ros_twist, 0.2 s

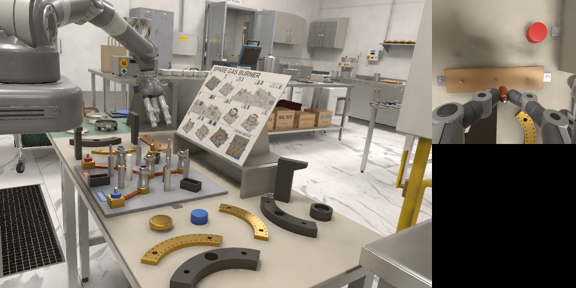R 534 587 109, 14 -5 -99, -1 -100 5, 9, tips 0 -17 175, 30 102 173, 0 15 178, -30 101 174. Base. Camera 66 -740 405, 49 83 -27, 87 -49 8

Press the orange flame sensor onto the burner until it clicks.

twist: {linear: {x: -0.034, y: -0.151, z: 0.134}, angular: {x: -0.02, y: 0.03, z: 0.32}}
gripper: {position: 0.000}
thumb: {thumb_x: 0.000, thumb_y: 0.000, thumb_z: 0.000}
index: {index_x: 0.000, index_y: -0.017, index_z: 0.003}
middle: {middle_x: 0.000, middle_y: 0.000, middle_z: 0.000}
ring: {ring_x: 0.000, ring_y: 0.000, ring_z: 0.000}
cmd_vel: {linear: {x: 0.000, y: 0.000}, angular: {z: 0.00}}
